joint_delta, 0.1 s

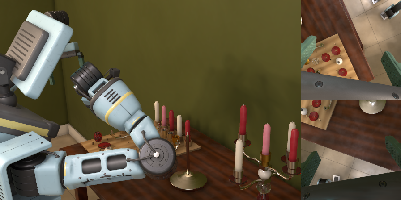R joints 123 45 -43 136 -87 110 -114, 401 -179 354, 54 20 -82, 34 -94 0, 110. L joints 131 28 -49 98 -62 115 -54, 415 112 413, -7 -30 -95, -66 73 -18, 110. Torso joints 351. Base. Camera -357 -1266 928, 60 71 -37, 76 -65 -4

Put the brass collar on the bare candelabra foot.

R500500499498499500499500 L500500500499499500499500 B513505438
